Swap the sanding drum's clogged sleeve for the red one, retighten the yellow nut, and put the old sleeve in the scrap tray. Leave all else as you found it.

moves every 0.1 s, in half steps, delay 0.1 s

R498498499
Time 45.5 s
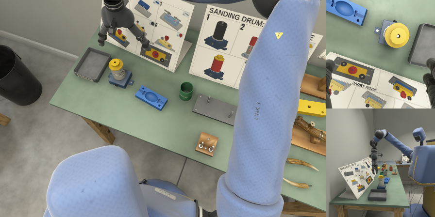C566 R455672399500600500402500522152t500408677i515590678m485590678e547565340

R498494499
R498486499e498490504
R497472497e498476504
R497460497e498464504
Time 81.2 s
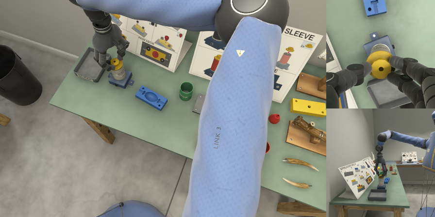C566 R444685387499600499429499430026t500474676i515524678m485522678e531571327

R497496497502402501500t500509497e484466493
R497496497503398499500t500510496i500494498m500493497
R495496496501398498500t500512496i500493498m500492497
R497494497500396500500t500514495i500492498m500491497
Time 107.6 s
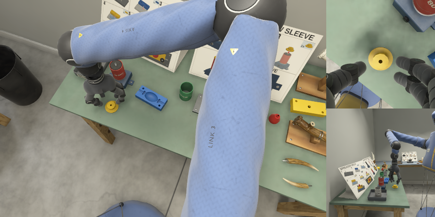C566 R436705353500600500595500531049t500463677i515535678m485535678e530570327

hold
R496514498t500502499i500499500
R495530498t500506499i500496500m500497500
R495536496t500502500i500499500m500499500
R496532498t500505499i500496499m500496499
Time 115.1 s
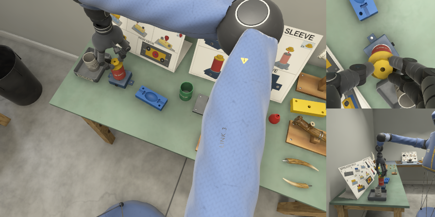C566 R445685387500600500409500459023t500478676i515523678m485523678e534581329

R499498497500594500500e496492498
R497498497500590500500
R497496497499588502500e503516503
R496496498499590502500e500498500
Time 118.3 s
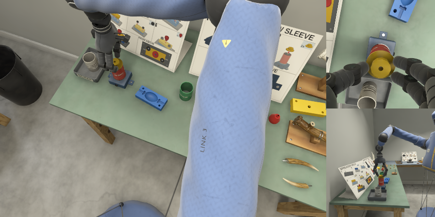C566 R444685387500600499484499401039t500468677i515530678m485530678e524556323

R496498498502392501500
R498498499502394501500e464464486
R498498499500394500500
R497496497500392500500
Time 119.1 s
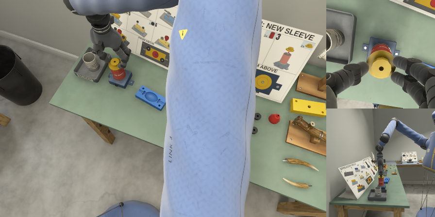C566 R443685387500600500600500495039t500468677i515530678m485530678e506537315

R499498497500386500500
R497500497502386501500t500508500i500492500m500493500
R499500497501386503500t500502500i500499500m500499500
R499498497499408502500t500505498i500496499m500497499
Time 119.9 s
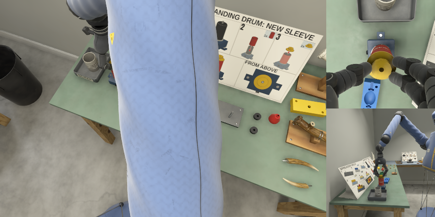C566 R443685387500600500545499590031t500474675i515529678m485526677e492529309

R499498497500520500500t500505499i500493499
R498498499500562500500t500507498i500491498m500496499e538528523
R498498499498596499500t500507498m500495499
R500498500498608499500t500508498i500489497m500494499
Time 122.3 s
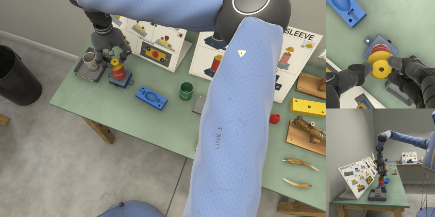C566 R444685387499600500401499485024t500476676i515522677m485523677e532572327

R496498498499600497500e503532508
R496498498500600500500
R496498498500600500500e503532508
R496498498498598499500
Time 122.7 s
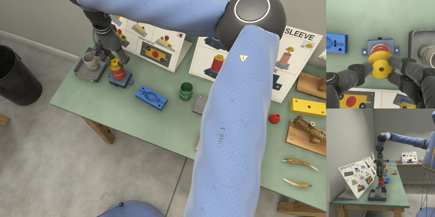C566 R444685387500600500417499556024t500476676i515521677m485523677e534579329

R496498498498598499500t500507498i500497499m500495498
R496498500500594500500t500501500i500499500m500499500e498520505
R496498500501588498500t500499500i500501500m500501500e495504502
R496498498501558498500t500498500i500503500m500503500
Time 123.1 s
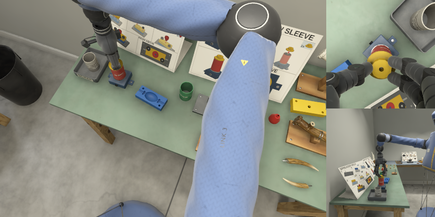C566 R444685387500600500474500596025t500474676i515521677m485523677e534584330

R496500498500522500500t500497499i500505500m500504500
Rm500504500
R499498497500496500500t500498500
R499496497500464500500t500498500i500503500m500502500
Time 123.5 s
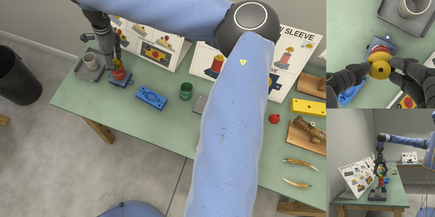C566 R443686387500600500499500600033t500471676i515526677m485528678e534584330

R499496497500426500500t500498501i500503501e493480497
R499496497500404500500i500503501m500501501
R498494499502400501500
R498494499502402501500m500501500e493472495
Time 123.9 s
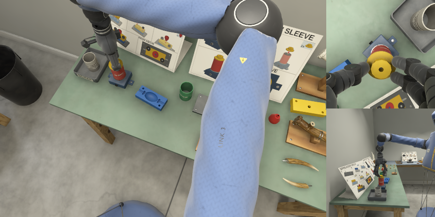C566 R444685387500600500456500590037t500469676i515529678m485529678e533580329

R500496500500398500500
R498494499500398500500
R498498499502398501500e490470493
R498496499502398501500
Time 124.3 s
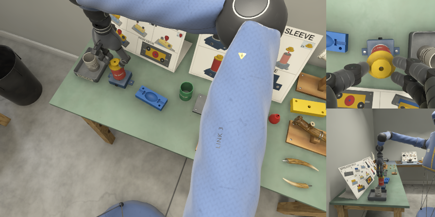C566 R444685387500600500407500537038t500469677i515529678m485530678e532574328

R499496497503396499500
R498496499500396500500
R498498499500398500500e482468492
R497498501502396501500
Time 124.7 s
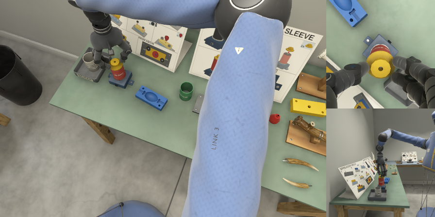C566 R444685387500600500407500464038t500469677i515529678m485530678e529567326

R496496498502398501500
R498496499500396500500e474464490
R498498499500396500500
R496498500502394501500
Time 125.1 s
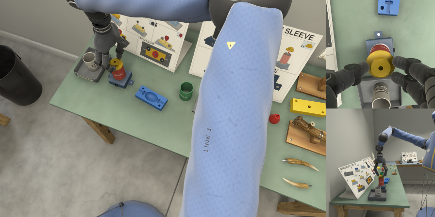C566 R444685387500600499457499410038t500469677i515529678m485530678e525559324

R496498498502394501500e471464487
R496496498502392501500
R497496497502390501500
R497498497502392501500e463464486
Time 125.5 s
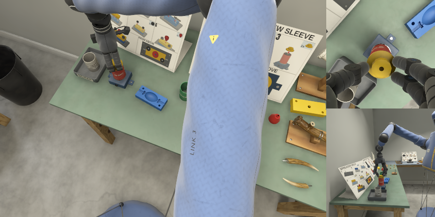C566 R444685387500600499533499406038t500469677i515529678m485530678e519550321

R498498499502392501500
R496498498500392500500
R497498497500390500500
R497498497502390501500e455466482
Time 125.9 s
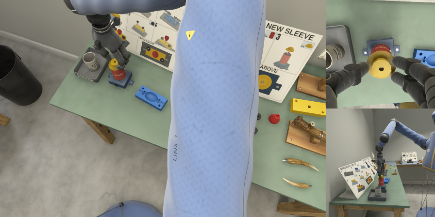C566 R443685387500600499590499457038t500469677i515529678m485530678e511541317

R499498497502388501500
R499498497500386500500
R499500497500386500500t500503500i500497500m500497500
R499500497499386502500t500510500i500495500m500490500
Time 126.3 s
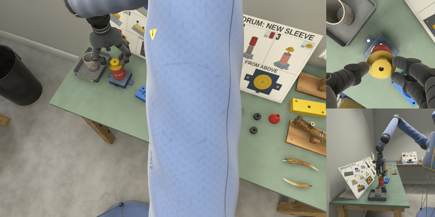C566 R443685387501600500593499536038t500469677i515529678m485530678e501533312

R499500497501392503500t500505500i500495500e447478481
R499500497502426501500t500505500i500495500m500496500
Rt500500499i500495500m500501500
R498500499500496500500i500495500
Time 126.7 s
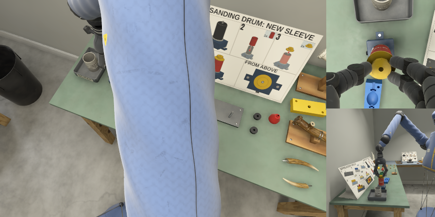C566 R443685387501600500545499589027t500474677i515524678m485524678e490528308

Rt500505498i500498499m500494499
R499498497500506500500t500512497i500495498m500490498
R497498497500540500500t500516495i500493497m500488497e533522519
R496498498500580500500t500513496i500494498m500490497
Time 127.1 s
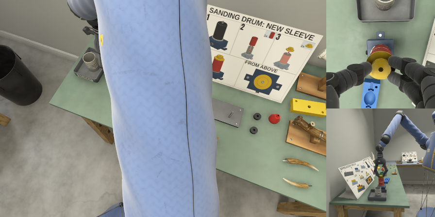C566 R444685387500600500546499589025t500474676i515522678m485523678e490528308

R497498501499606502500t500510497i500495498m500491497
R497498501500614500500t500511496i500494498m500490497
R497498501498614499500t500513496i500493498m500489497
R497498501498614499500t500514495i500492497
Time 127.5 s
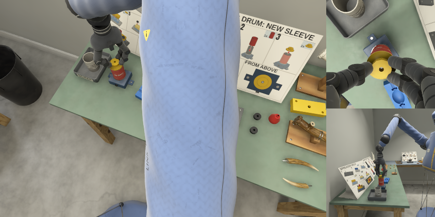C566 R443686387500600500592500540024t500476677i515521677m485522678e502534313

R498498499500614500500
R498498499500610500500t500513495m500489496
R498498499500608500500e536544523
R498498499500610500500
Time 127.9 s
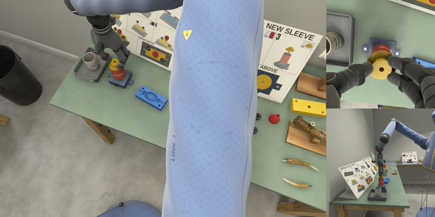C566 R443686387500600500592500461023t500476676i515521677m485522678e512543318

R498498499499608497500
R498498499498608499500
R499498497498608499500e527546518
R499496497500604500500
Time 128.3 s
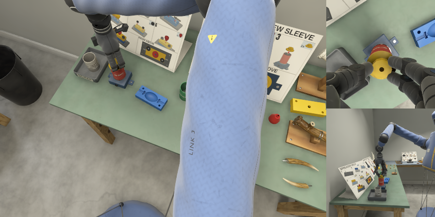C566 R444686387500600500536500407023t500476676i515522677m485523678e520552322

R499498497499604497500
R499496497498604499500e520544515
R497496497498604499500
R497498497500604500500
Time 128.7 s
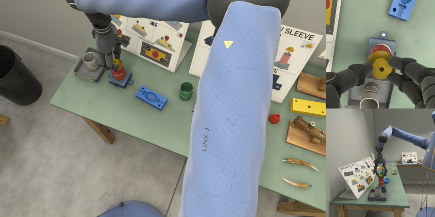C566 R444686387500600500462500407023t500476676i515521677m485522678e526560324

R498496495500604500500e517542512
R497498497498602499500
R497498497498604499500
R497496497498604499500e510540511
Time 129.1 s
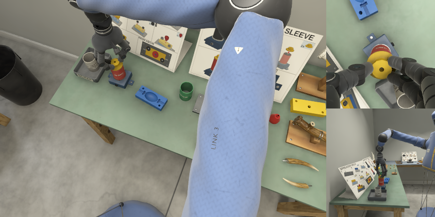C566 R444686387500600500409500458023t500476676i515521677m485522678e530568326

R497496497500604500500
R496498498500602500500e505532509
R496498498500602500500
R495498498500602500500
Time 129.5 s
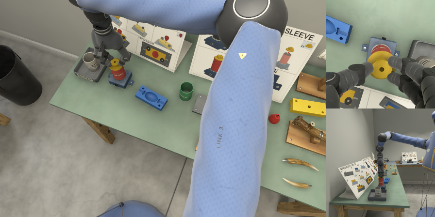C566 R444686387500600501409500541023t500476676i515521677m485522678e533577328

R496498498499602502500e505536509
R496498498499600502500t500510497i500494498m500492497
R496498500500598500500t500503499i500498499m500497499
R496498500498600499500t500499500i500501500m500501500e497530507
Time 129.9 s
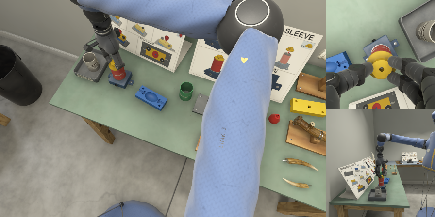C566 R444686387500600500451500587023t500476676i515521677m485522678e534582329

R496498500500572500500t500498500i500502500m500502500
R496498498500530500500t500498500i500504500m500504500
Rt500497500i500505500m500505500
Rt500495499i500506500m500506500
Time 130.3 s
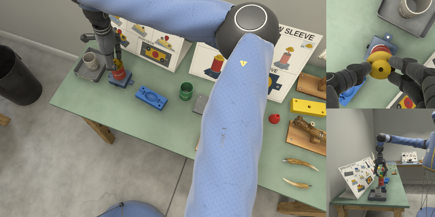C566 R444686387500600500499500600030t500472677i515524677m485525678e534586330

R496496498500472500500t500497500e493478497
R499496497500432500500t500498500m500504500
R499494497503408499500i500502501e492466494
R499496497502402501500m500501500
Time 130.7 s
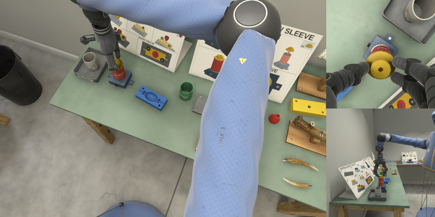C566 R444686387500600500477500597038t500469676i515529677m485530678e533582329

R498494499500400500500e492470494
R500498500500398500500
R498494499500396500500e490470493
R501496498500398500500
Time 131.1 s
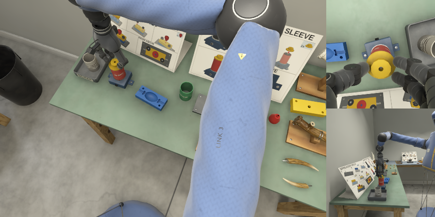C566 R444685387500600500418500557039t500469676i515531678m485531678e532575328

R498496499502396501500e486466492
R498498499502396501500
R498496499502396501500
R498498499500398500500e482468492
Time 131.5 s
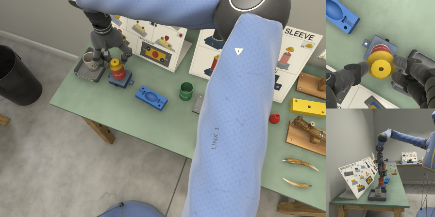C566 R444685387500600500401500485039t500469676i515531678m485531678e530567326

R498498499500396500500
R496496500502398501500
R496496500502398501500e475466491
R498498499502396501500
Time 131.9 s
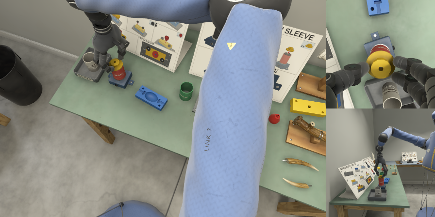C566 R444685387499600500438499422039t500469676i515531678m485531678e526560324

R498496499500394500500
R496498498500394500500e466464487
R494498499502394501500
R496498498502392501500
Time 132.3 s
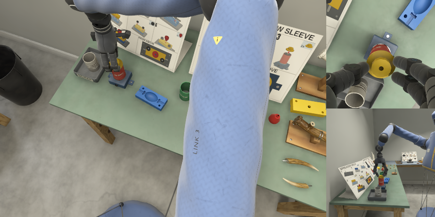C566 R444685387500600499519499402039t500469676i515531678m485531678e518549320

R497498497502390501500e463464486
R499496497502392501500
R497496497502392501500
R497498497500390500500e455466482
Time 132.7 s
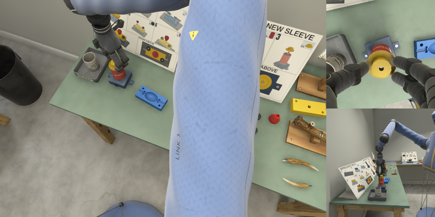C566 R443685387500600500578500437039t500469676i515531678m485531678e512542317

R498498499500388500500
R497500497500384500500
R499500497502386501500
R499498497502388501500t500502500i500497500m500498500e450474480
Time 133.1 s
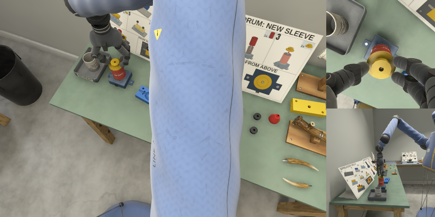C566 R443685387501600499599499515039t500469676i515530678m485531678e502535313

R499498497499392502500t500510500i500489500m500490500
R499498497500394500500t500507501i500493500m500493501
R499500497500422500500t500504499i500497499m500498500
R499500497500464500500t500507497i500495498m500496498
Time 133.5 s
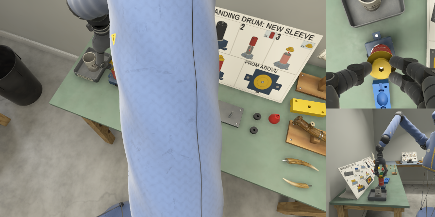C566 R443686387501600500558500581027t500474677i515523678m485525678e491529308

Rt500512495i500491497m500491497
R500498500t500508497i500494498m500494498
Rt500508497m500494498
R498498499500528500500t500510496i500495498m500493498e528516517
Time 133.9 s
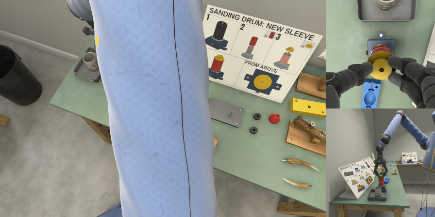C566 R443686387501600500545500590025t500475676i515521677m485524677e489528308

R498498499500570500500t500512496i500494498m500492498
R500498500500600500500t500511496
R500496500500612500500t500512496i500493498m500491497
R498496499500612500500
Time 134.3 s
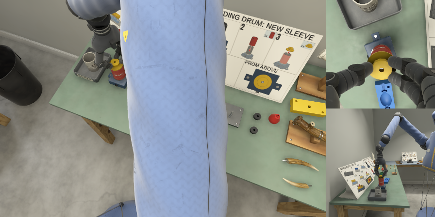C566 R443686387500600500578500563024t500476676i515521677m485524677e497532311

R498498499500614500500
R498496499500614500500
R498496499498610499500
R498498499498610499500e531544523
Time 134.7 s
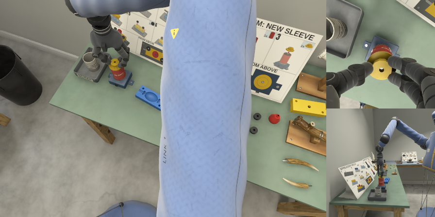C566 R443686387500600500599500486024t500476676i515521677m485524677e509539316

R499496497499610497500
R499496497499608497500
R499496497500608500500
R499496497500608500500e531546518
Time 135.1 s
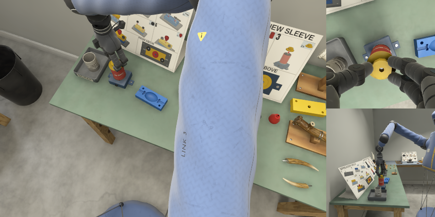C566 R444686387500600500559500419024t500476676i515521677m485524677e517548320

R497496497498610499500
R497496497498608499500
R497498497498606499500e521546516
R497496497498602499500
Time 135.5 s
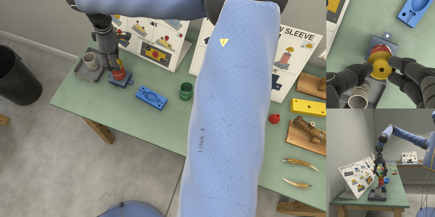C566 R444686387499600500483500401024t500476676i515521677m485524677e524557323

R497496497500602500500
R497496497500604500500e516542514
R497496497498604499500
R496496498498604499500
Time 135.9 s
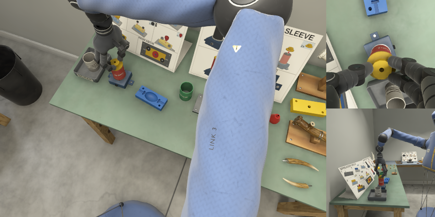C566 R444686387499600500415500447024t500476676i515521677m485524677e530567326

R496496498498604499500e509538510
R496496498500602500500
R496496498500602500500
R496498498500604500500e504536511
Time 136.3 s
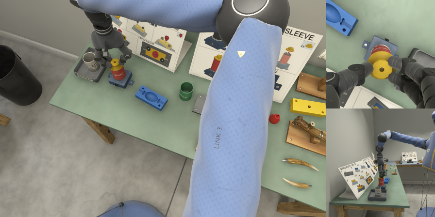C566 R444686387499600500401499510024t500476676i515521677m485524677e532573327

R496498500498602499500
R496496500498602499500
R496496500500600500500t500510497i500494498m500492498e501530507
R496498500501600498500t500504498i500497499m500497499
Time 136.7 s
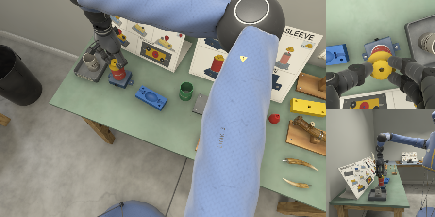C566 R444686386500600500434500575024t500476676i515521677m485524677e534580329

R496496500500600500500t500499500i500501500m500501500
R496498500500578500500t500498500i500502500m500502500
R498498499500540500500t500498500i500504500m500504500
Rt500497500i500505500m500505500
